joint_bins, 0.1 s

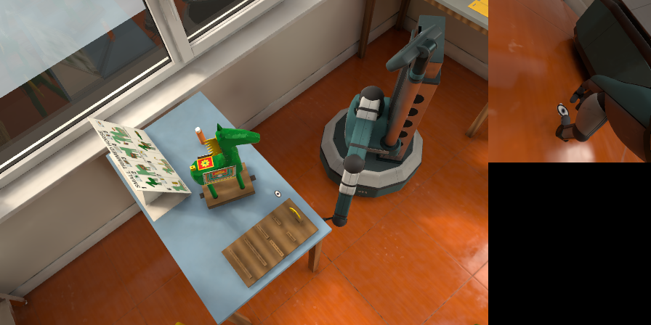R joints -85 96 61 60 172, 103 393 9, -9 0 -100, 3 -100 0, 18, tips 17 24 106, 17 70 107, 6 43 74. Torso joints 119. Base. Camera 152 1176 2108, 25 -42 -88, -95 -26 -14

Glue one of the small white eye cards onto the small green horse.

128 131 125 129 128 48 128 128 128 128 128 128 128 128 128 128 128 128 128
